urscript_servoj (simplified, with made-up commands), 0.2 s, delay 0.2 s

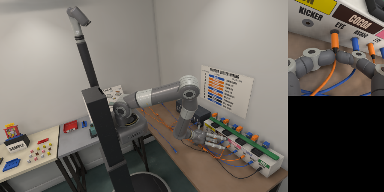R joints 43 67 16 126 20 -86 65, 586 -235 36, 81 -35 -46, -10 -87 48, 0, tips 0 -14 158, 30 117 163, 0 9 161, -30 114 166. Torso joints 845. Base. Camera -148 -779 882, 36 82 -45, 88 -46 -14
servoj([0.7576, 1.1777, 0.2792, 2.1993, 0.3417, -1.4998, 1.1265])
rq_move(255)
set_thumb([0.000, -0.014, 0.158])
set_index([0.030, 0.117, 0.163])
set_middle([0.000, 0.009, 0.161])
set_ring([-0.030, 0.114, 0.166])
set_torso([0.845])
set_base([0.000, 0.000, 0.0000])

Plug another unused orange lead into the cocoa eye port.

servoj([0.7472, 1.1689, 0.2841, 2.1875, 0.3479, -1.4772, 1.1188])
set_thumb([0.000, -0.008, 0.155])
set_index([0.030, 0.104, 0.171])
set_middle([0.000, -0.001, 0.155])
set_ring([-0.030, 0.110, 0.169])
set_base([0.000, 0.000, 0.0005])
